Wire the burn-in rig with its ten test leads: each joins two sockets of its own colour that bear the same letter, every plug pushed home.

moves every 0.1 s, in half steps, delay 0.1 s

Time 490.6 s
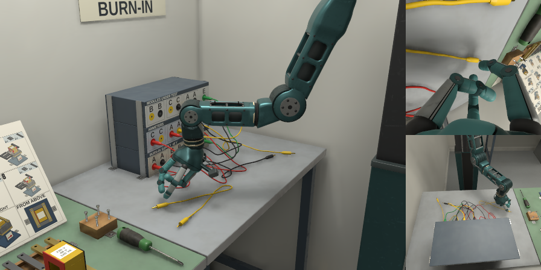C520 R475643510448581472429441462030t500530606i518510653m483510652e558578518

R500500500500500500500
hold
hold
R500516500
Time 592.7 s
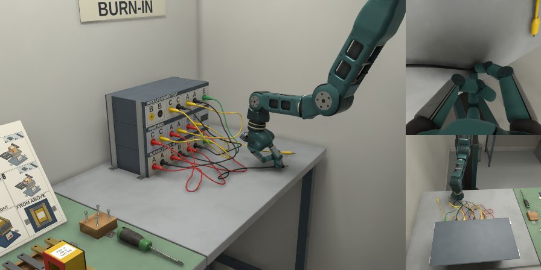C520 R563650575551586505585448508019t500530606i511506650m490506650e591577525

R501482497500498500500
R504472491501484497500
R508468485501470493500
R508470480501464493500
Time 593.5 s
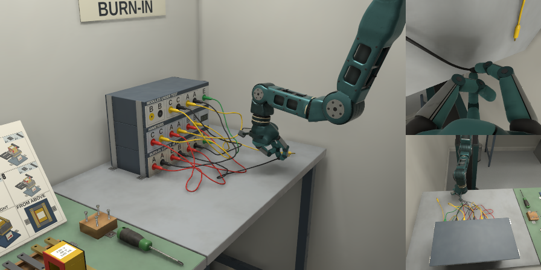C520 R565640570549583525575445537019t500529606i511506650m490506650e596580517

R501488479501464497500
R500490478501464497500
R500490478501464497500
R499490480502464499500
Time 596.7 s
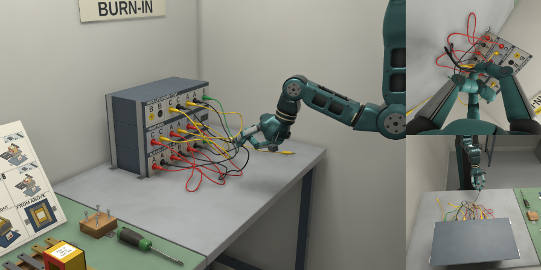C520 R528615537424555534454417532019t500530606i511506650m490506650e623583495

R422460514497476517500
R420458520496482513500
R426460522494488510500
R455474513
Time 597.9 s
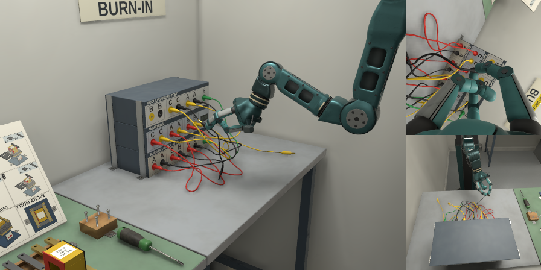C520 R507603542413546517459413528019t500530606i511506650m490506650e604583505

hold
R500500500
hold
hold
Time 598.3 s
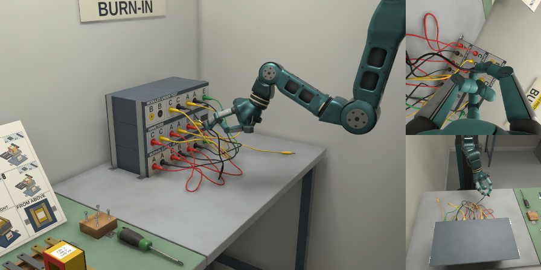C520 R507604542413546517459413528019t500529606i511506650m490506650e604583505

R467482514496502500500
R436464528494504501500
R421462535491506500500
R423468539489508496500
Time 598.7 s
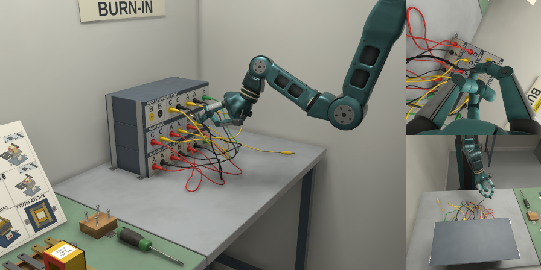C520 R498599545413546518461414532019t500530606i511506650m490506650e597581509

R433480540487512488500
R446494540487516482500
R462502535486516476500
R473506531484512472500
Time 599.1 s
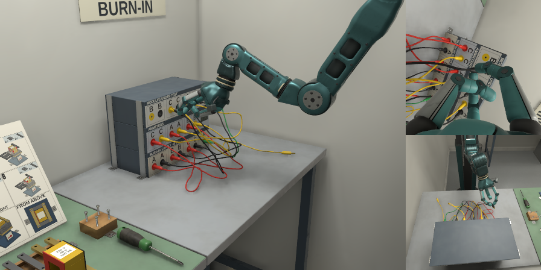C520 R484596554420557521456422544019t500530606i510506650m490506650e579574519

R480510528482510469500
R482514527482510469500
R474512529483506471500
R466508530483500475500
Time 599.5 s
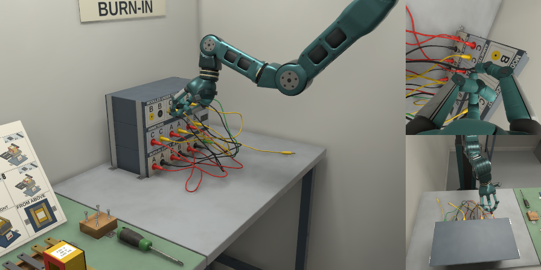C520 R480599560437576518444440557019t500529606i510506650m490506650e564562528

R477504521487498484500
hold
R502502499
hold
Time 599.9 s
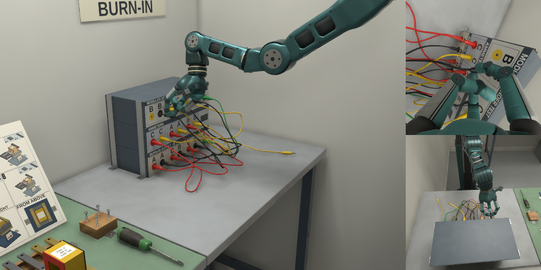C520 R476600564445583512438450561019t500530606i510506650m490506650e554549535

hold
hold
R496500502
R495500503
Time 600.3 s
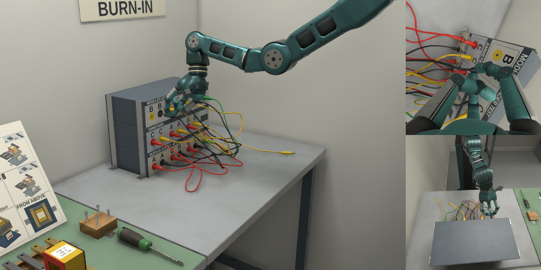C520 R476600564445582512438450560019t500530606i510506650m490506650e554549535

R496500504
R497500504
hold
R498500501
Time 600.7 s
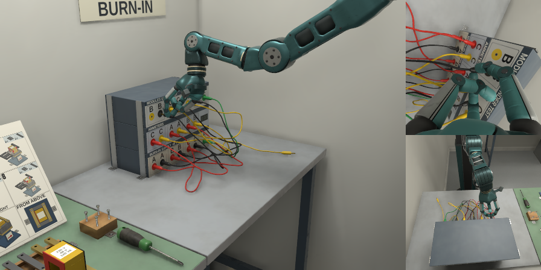C520 R475600564445583512438450560019t500530606i510506650m490506650e553548535

hold
hold
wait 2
R502498499
hold
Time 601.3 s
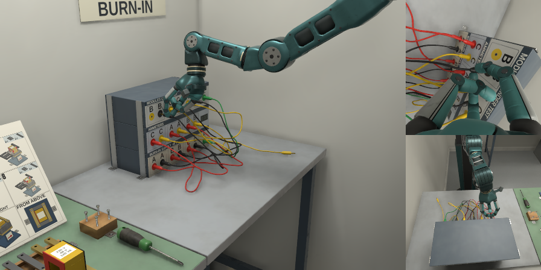C520 R475600564445582512438450560019t500529606i510506650m490506650e553548535

R502498499
hold
hold
R500502500
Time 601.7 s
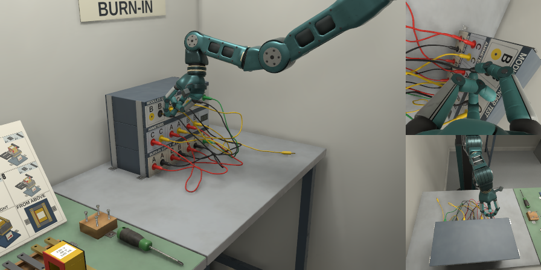C520 R475600564445582512438450560019t500530606i510506650m490506650e553548535

R498502501
hold
hold
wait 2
R498500501
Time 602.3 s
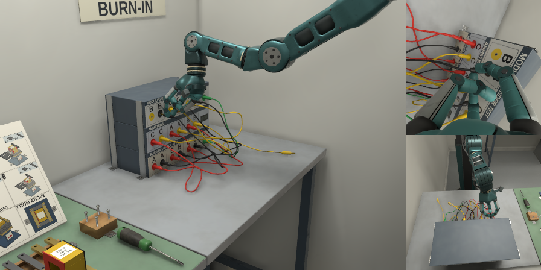C520 R475600564445583512438450560019t500530606i510506650m490506650e553548535

R496500502
R495500503
hold
hold
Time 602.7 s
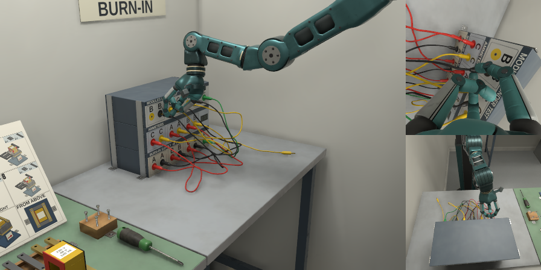C520 R475600565445582512438450560019t500530606i510506650m490506650e552547536

R498498501
hold
hold
hold
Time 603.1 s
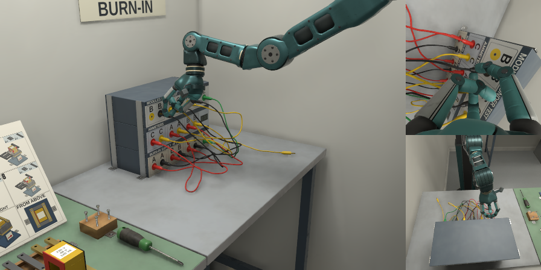C520 R474600565445583512438450560019t500530606i510506650m490506650e552546536

hold
R500500500
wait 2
R498500501
R496500504
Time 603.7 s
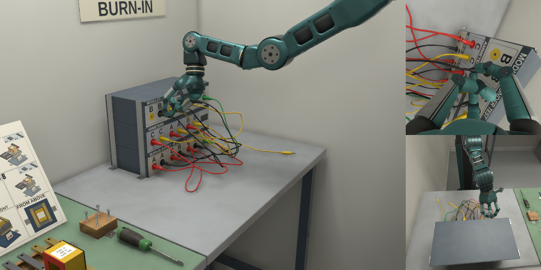C520 R474600565445583512438450560019t500530606i510506650m490506650e552546536

R494498505
R494498505
hold
hold
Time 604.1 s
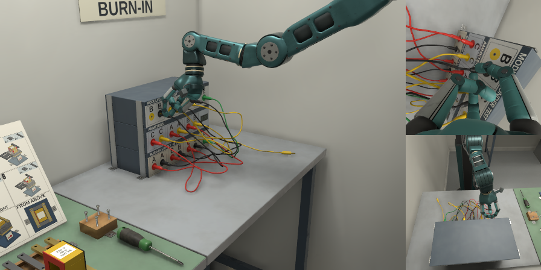C520 R474600565445583512438450560019t500530606i510506650m490506650e551545536

hold
Ri496498495m504498495
Ri511506498m489506498
hold
Ri513508500m487508500
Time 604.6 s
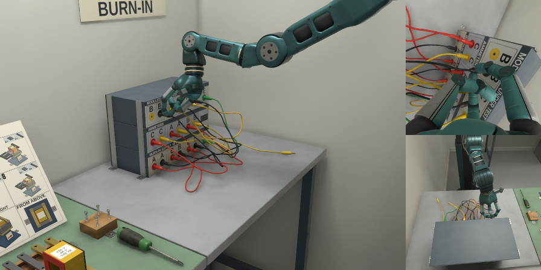C520 R473600566445582512438450560021t500530606i511507648m489507648e551544536

Ri504502503m496502503
Ri498499504m502499504
Ri495497503
Rm504498502
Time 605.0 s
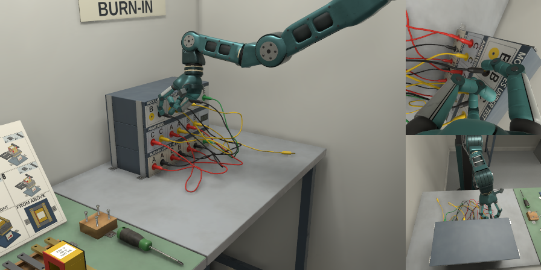C520 R473600566445582512438450560036t500530606i522512651m479512650e551544536

Ri497499501
hold
hold
R503506496504494503500
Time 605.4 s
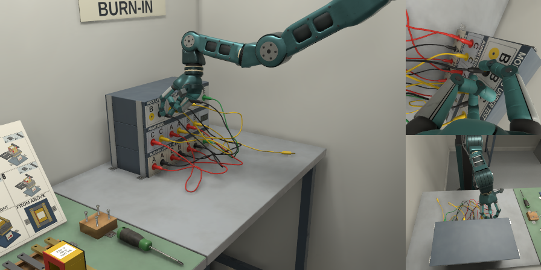C520 R473600566445582512438450560031t500530606i517510653m482510652e551544536

R504512496504490504500
hold
R502502499501498502500
hold
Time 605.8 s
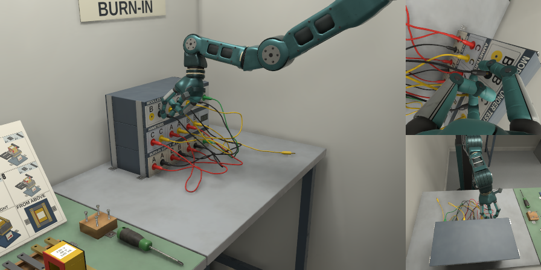C520 R474602565443581511437448557030t500530606i517510653m482510652e553547536

hold
hold
Ri482490493m517490494
Ri478487486m522487486
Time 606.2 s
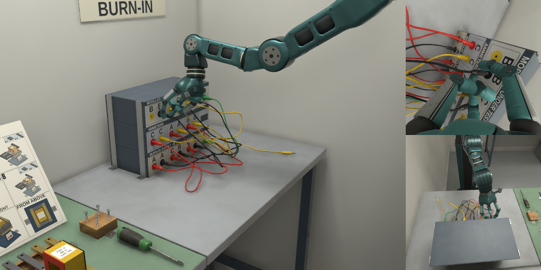C520 R474602565442581511437447556029t500530606i516509653m483510652e553547535

Ri478488485m521488485
Ri479488485m521488485
Ri479488484m521488484
hold
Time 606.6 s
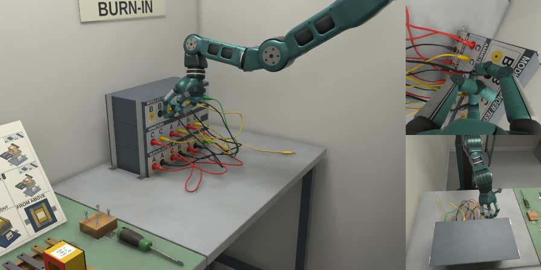C520 R474602565442581511437447556020t500529606i510506650m488507650e553547535

hold
Rm521488485
hold
hold
hold
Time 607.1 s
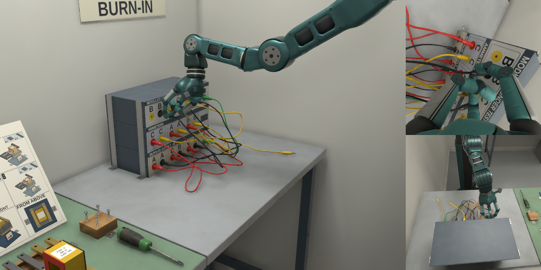C520 R474602565442581511437447556020t500529606i510506650m488507649e553547535

R497498499498506496500
R495496498495510494500
R494494501495506494500
R493498504498502496500
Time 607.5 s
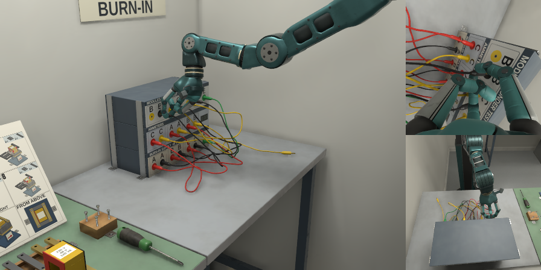C520 R473601565445583511437450560020t500530606i510506650m488507649e551545536

R492498506
R490500507
R490498507
R492500506
